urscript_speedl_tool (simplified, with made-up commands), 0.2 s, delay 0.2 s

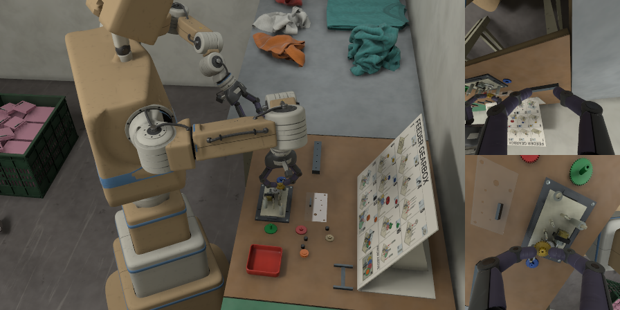R 68 1150 1143, -2 100 2, -98 -2 -19, 16, tips 0 -17 130, 0 16 131. L 12 1088 1396, 58 76 -28, 43 0 90, 35, tips 0 26 146, 0 -25 147. Base. Camera 1196, -4 66 75, 100 7 0

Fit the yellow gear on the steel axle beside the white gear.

right: speedl(in_tool([-0.001, 0.003, 0.024, 0.00, 0.00, 0.00]), a=5)
right: rq_move(252)
right: set_thumb([0.000, 0.000, 0.000])
right: set_index([0.000, 0.000, 0.000])
left: speedl(in_tool([0.000, 0.000, 0.000, 0.00, 0.00, 0.00]), a=5)
left: rq_move(185)
left: set_thumb([0.000, 0.000, 0.000])
left: set_index([0.000, 0.000, 0.000])
set_base([0.000, 0.000, 0.00])
